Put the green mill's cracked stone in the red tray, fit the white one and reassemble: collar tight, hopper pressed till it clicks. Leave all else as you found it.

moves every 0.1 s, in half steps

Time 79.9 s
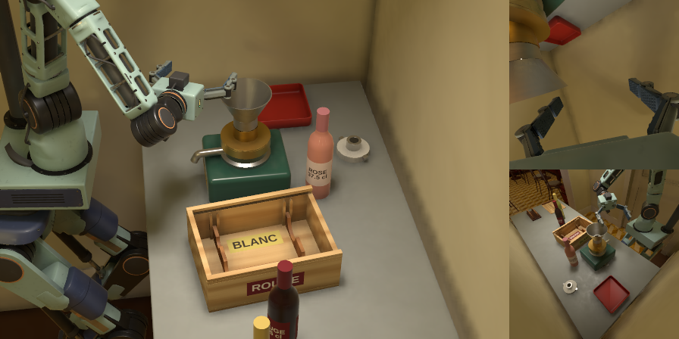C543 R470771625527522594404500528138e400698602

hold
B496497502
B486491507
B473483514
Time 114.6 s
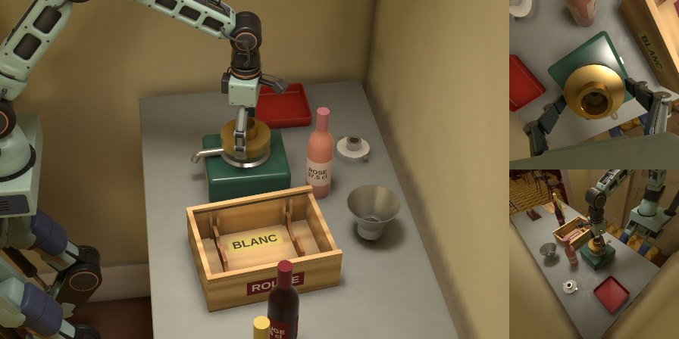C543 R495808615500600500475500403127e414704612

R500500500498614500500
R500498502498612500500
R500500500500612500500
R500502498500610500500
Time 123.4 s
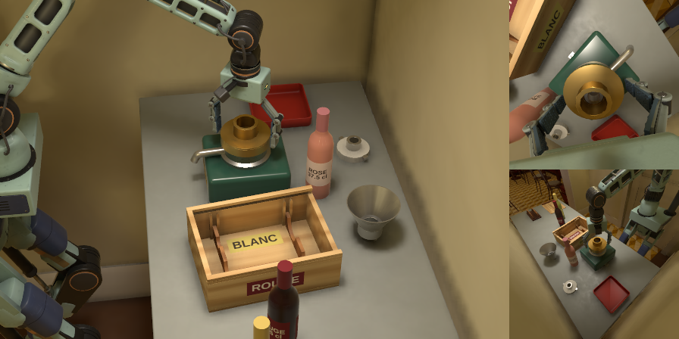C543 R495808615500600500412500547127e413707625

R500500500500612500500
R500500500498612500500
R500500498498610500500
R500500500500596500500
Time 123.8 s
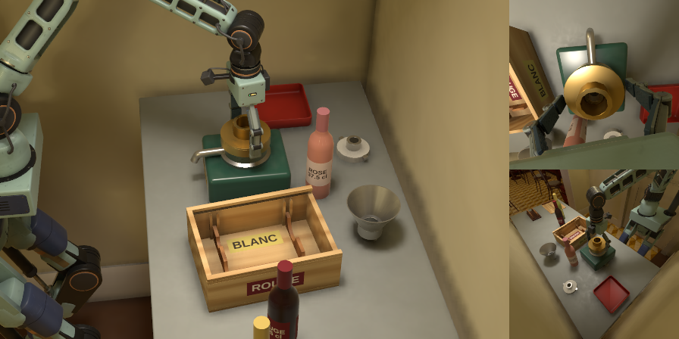C543 R495808615500600500476500597127e412711632

R502500502500554500500
R500500500500516500500
hold
hold
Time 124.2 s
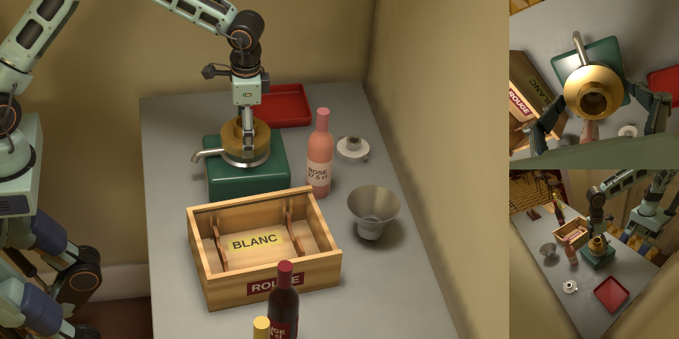C543 R495808615500600500491500600127e413712634

R500500500500500500460
R500502500500500500460
R500500500500500500460
R500500500500500500460
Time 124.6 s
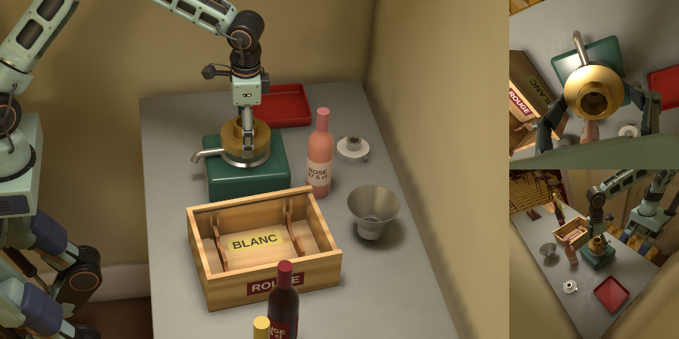C543 R495808615500600500492500600113e413712634

R500500502500500500490
R500500502500500500490
R500500502500498500490
hold
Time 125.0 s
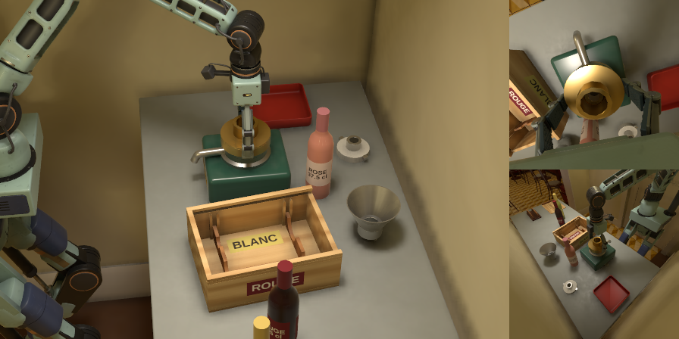C543 R495808615500600500491500600113e412712634

R500500502500486500500
R500500502500444500500
R500500502500404500500
R500500502500388500500
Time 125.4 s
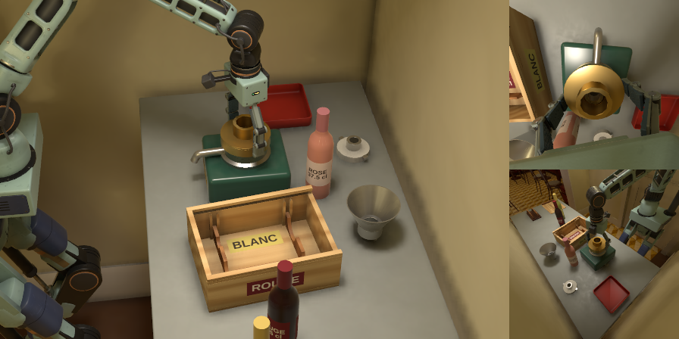C543 R495808615501600500444501583113e412710631

R500500502500388500500
R500500502500388500500
R500500502502388502500
R500500502502388502500e502492476
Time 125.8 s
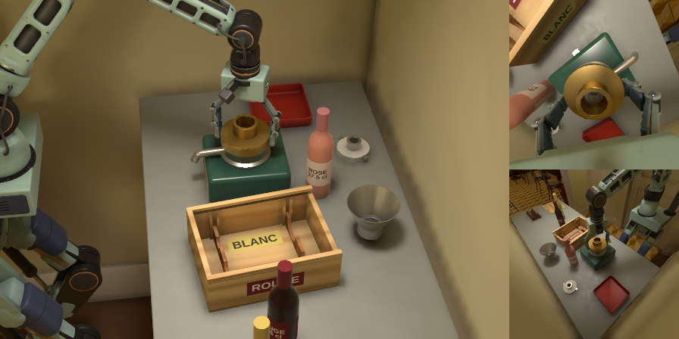C543 R495807615501600500401501512113e412707624

R500500502502390502500
R500500502502388502500
R500500502502388502500
R500500502500390502500
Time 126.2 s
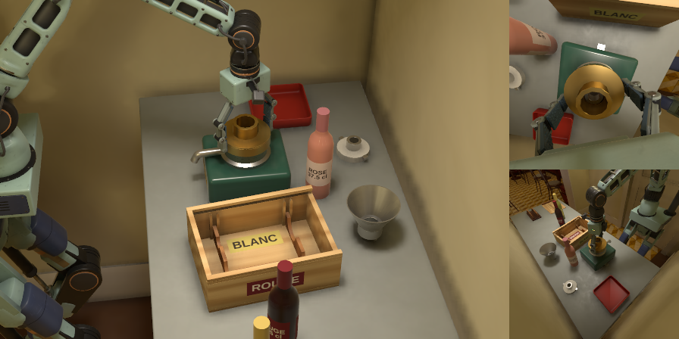C543 R495807615501600500426501433113e413705618

R500500502500390502500
R500500502500390502500
R500500502500388502500
R500500502500388502500
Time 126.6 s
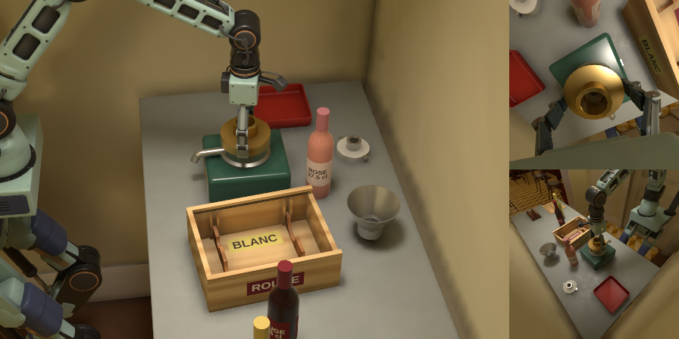C543 R495807615501600500502500400113e413703611

R500500502500390502500
R500500502500388502500
R500500502500388500500
R500500502500386500500
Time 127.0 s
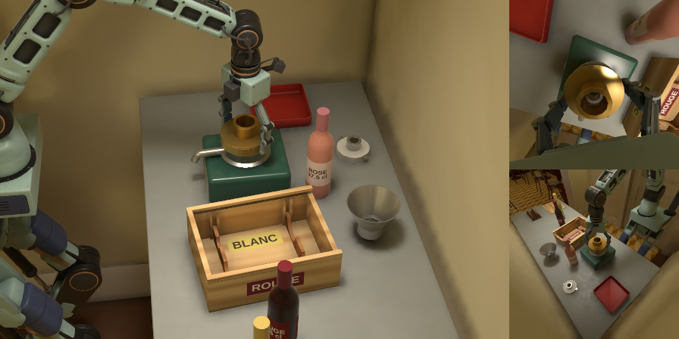C543 R495807615500600500577500436113e414703606

R500500502500388500500
R500500502500390500500
R500500502500390500500e503500482
R500500502502388500500
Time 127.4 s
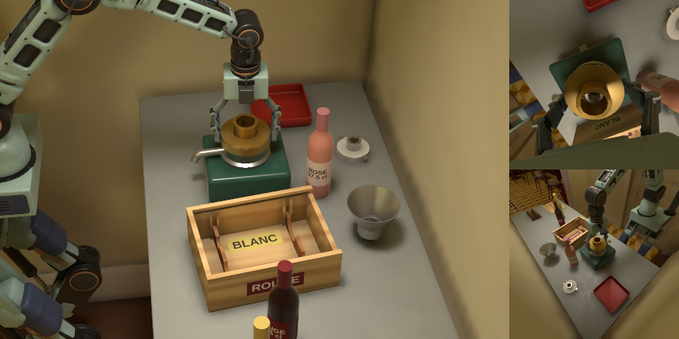C543 R495807615501600499599500515113e415703601

R500500502502388500500
R500500502502386500500
R500500502502390500500
R500500502500390500500
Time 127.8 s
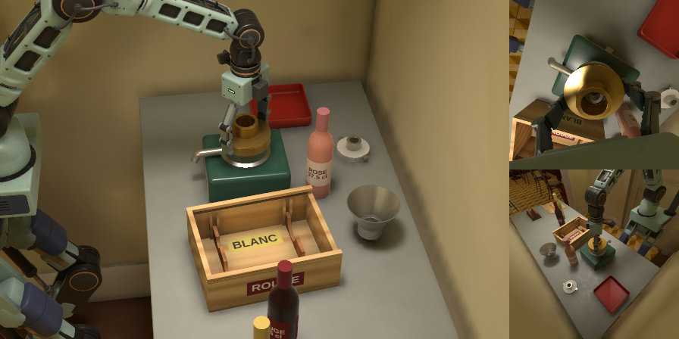C543 R495807615501600500553500585113e416704595

R500500502500390500500
R500500502502390500500
R500500502502400500500
R500496502500444500500
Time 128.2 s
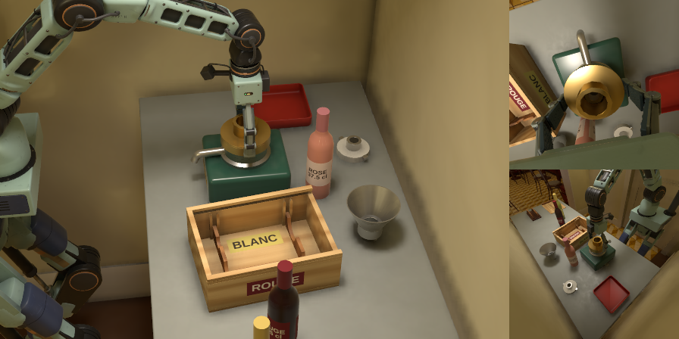C543 R495807615501600500480500598113e417705589

R500494502500484500500
R500490502
R500490502
R500492502
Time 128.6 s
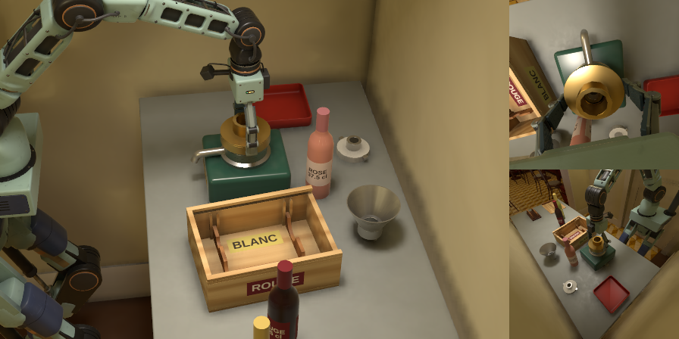C543 R495806615501600500477500597113e417705589

hold
hold
hold
hold
R500484500
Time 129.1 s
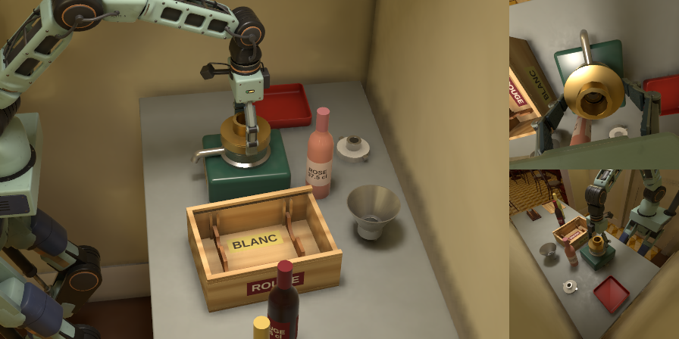C543 R495806615501600500478500598113e417704589

R500472500
R500460502500502500500
R497454506500508502500
R485454526500520500500
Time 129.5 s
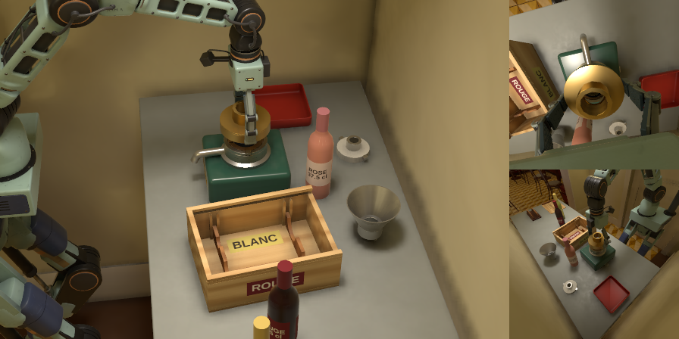C543 R494797616500600500483500598113e415703589

R472464550500534500500
R458478572500552500500
R452496585500568500500
R451516589500580502500
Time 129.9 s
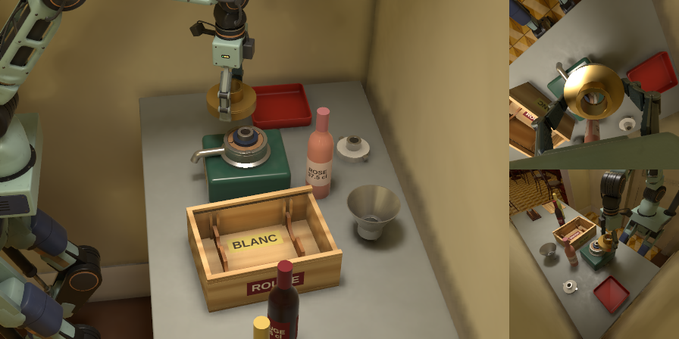C543 R485794633501600500526500596113e409699597

R454532585500590502500
R455548579500598502500
R458558572500600500500
R464572563500598500500
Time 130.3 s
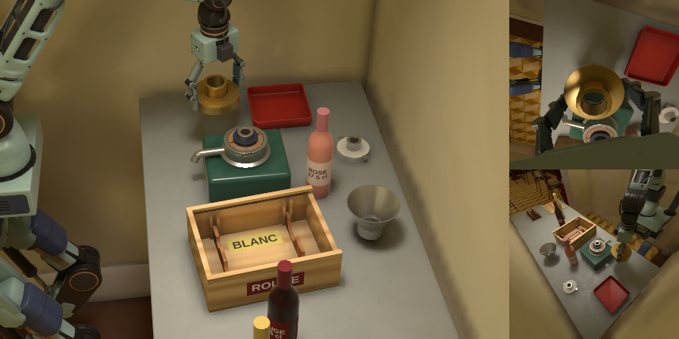C543 R476806650500600500585500553113e408699607

R470580553500594500500
R476584542500586500500
R482582529500570500500
R489572516500552500500
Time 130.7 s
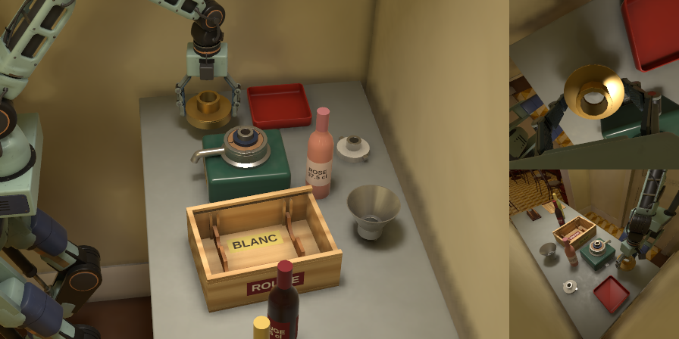C543 R471825658499600500600501496113e412704618

R495556507500534500500
R498540502500516500500
R500526500
R500510500
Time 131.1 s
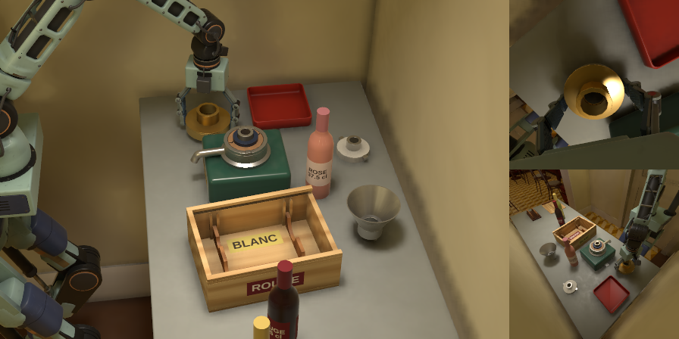C543 R471834659499600500599501485113e415708621

hold
hold
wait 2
R500498500500502500500
hold
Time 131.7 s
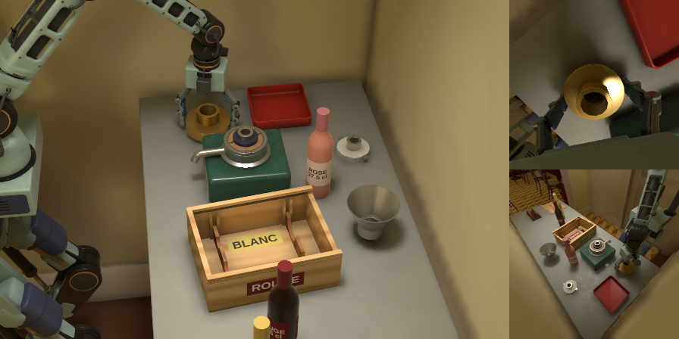C543 R471834659499600500599501485113e415708622

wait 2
R500498500
R500502500
R500506500
R500506500
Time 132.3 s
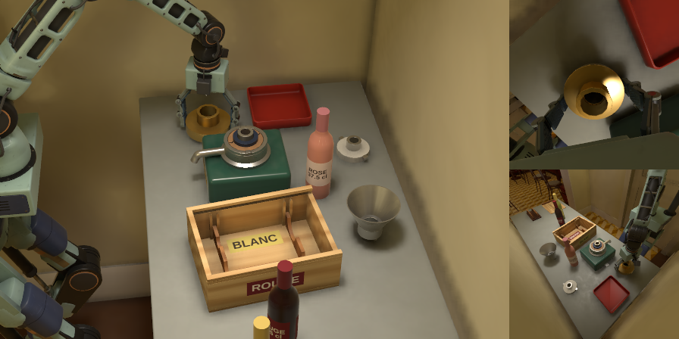C543 R471835659499600500599501485113e416709622

R498506500
R498506500
R500506500
R500506500
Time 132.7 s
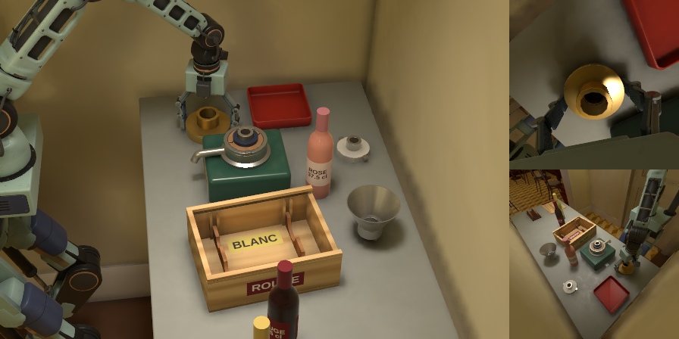C543 R471837659500600500599500485113e416709622

R500496500
hold
hold
hold
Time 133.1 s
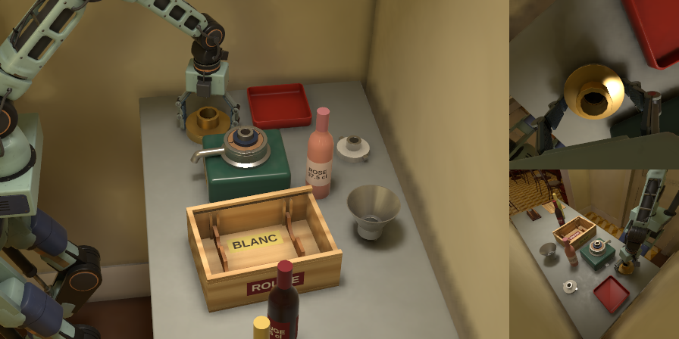C543 R471837659499600500599501485113e417709622

R500498500
hold
R500500500500500500525
hold
hold
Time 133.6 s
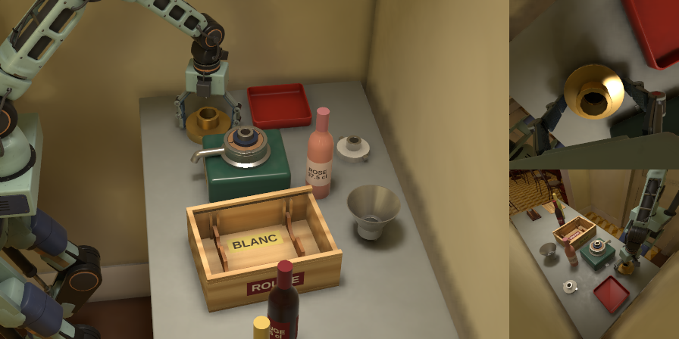C543 R471837659500600500599500485125e416709622

hold
hold
hold
R498494500
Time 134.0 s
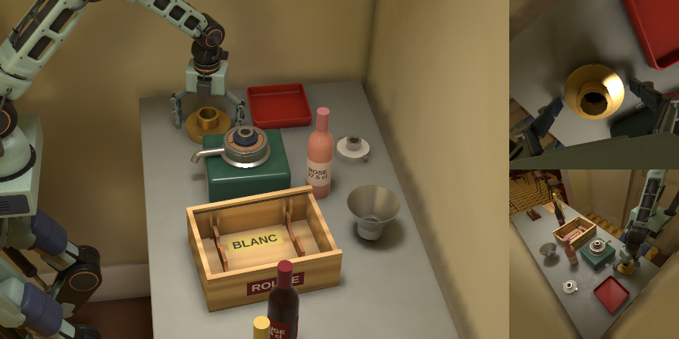C543 R471837659499600500599501485138e417709622

R498484500
R500470498500500498500
R503456496500504498500
R504444489503512494500
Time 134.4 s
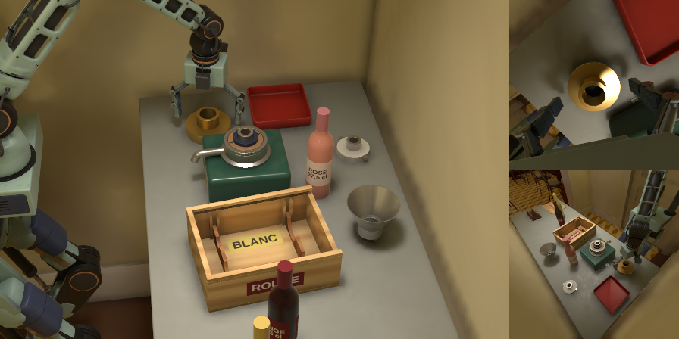C543 R471829658501600501598499482138e414706621

R509430473508524489500
R512422459511536484500
R517416450514546480500
R521416443518554477500
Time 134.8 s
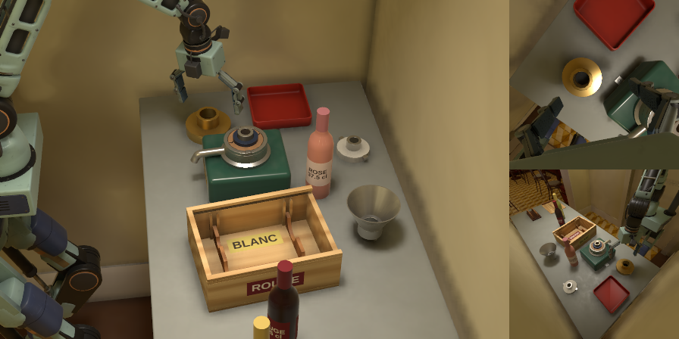C543 R474812649516598508588490454138e400695612

R521418439521558475500
R523422433523560474500
R525428431525560474500
R528432428527558474500
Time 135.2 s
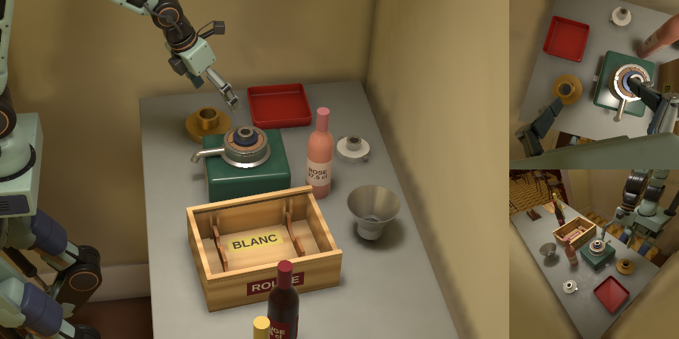C543 R479795634540591513555488418138e381687603

R530438424527556476500
R531450420524552480500
R530468428519542483500
R527486442512530488500
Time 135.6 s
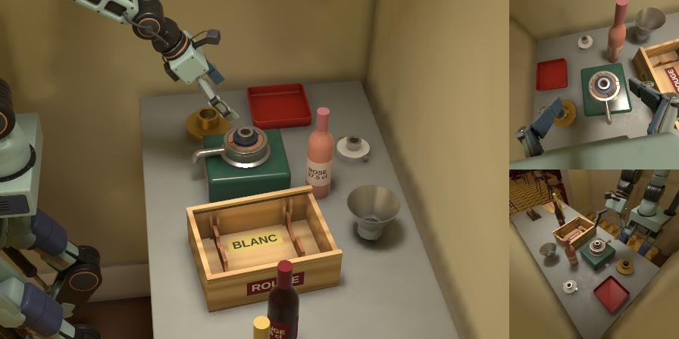C543 R485785618557581511521498402138e371685598

R523506462506518491500
R520520481503510494500
R515524495
R508520499
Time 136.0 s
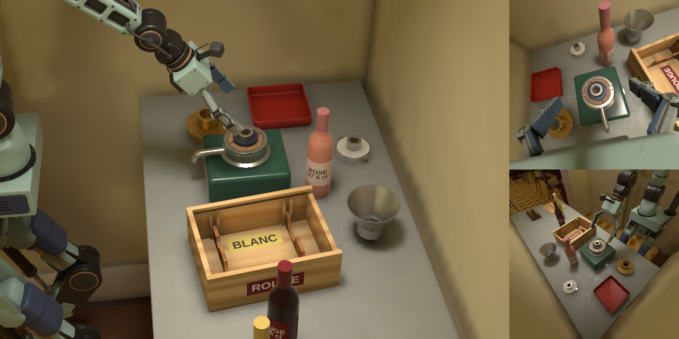C543 R489789614560579509515500401138e374685598

R504510501
hold
hold
hold
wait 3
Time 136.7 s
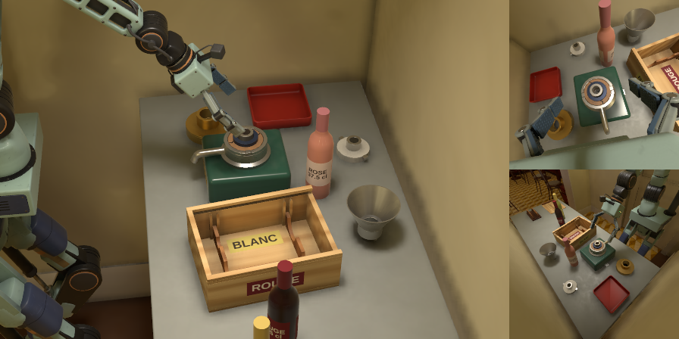C543 R490790614560579509515500401138e375685599

R504512501500500500460
R510524502500502500460
R516538503500502502460
R518542503500500502460
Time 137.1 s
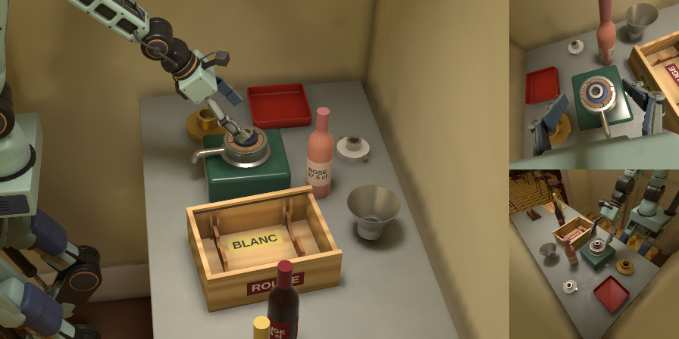C543 R492796615560580508514500401112e380686600

R516538501500500500460
R512528500500500500460
R506514501500500500470
R502504500
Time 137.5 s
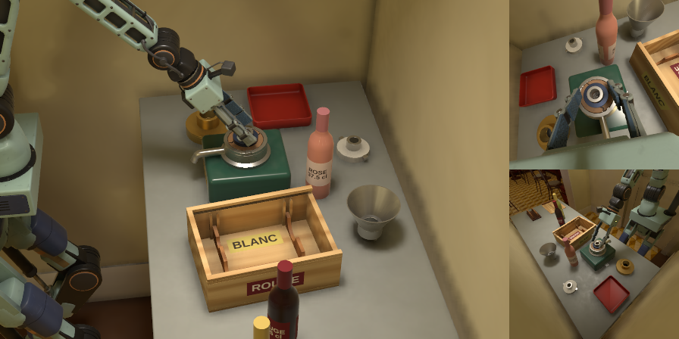C543 R495801615560580508514500401060e386688601

hold
hold
R500500500500500500460
R500500500500500500460
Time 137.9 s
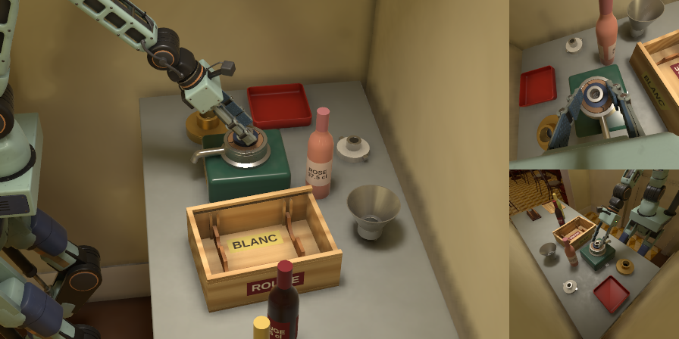C543 R494801615560580508514500401049e386688601

R500500500500500500460
R500500500500500500460
R500500500500500500490
R500500500500500500490
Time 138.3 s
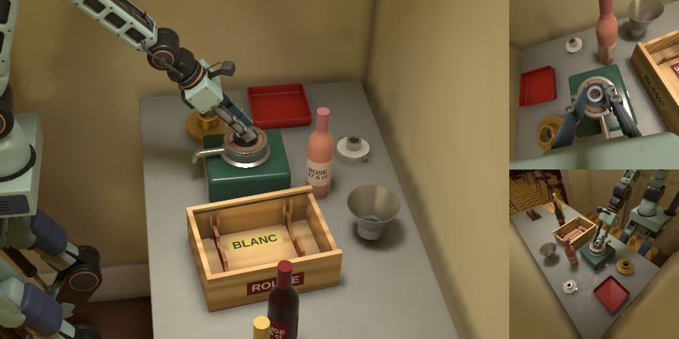C543 R494801615560580508514500401035e386688601

R500500500500500500490
hold
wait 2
R500490500
R500480500
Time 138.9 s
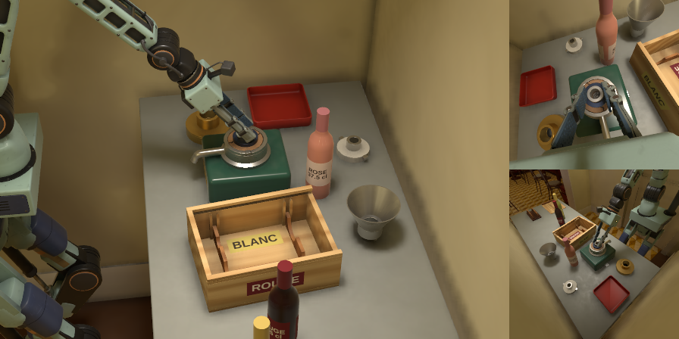C543 R494801615560580508514500401035e386688601

R500468500
R502464502
R504462511500498498500
R507464526500496500500
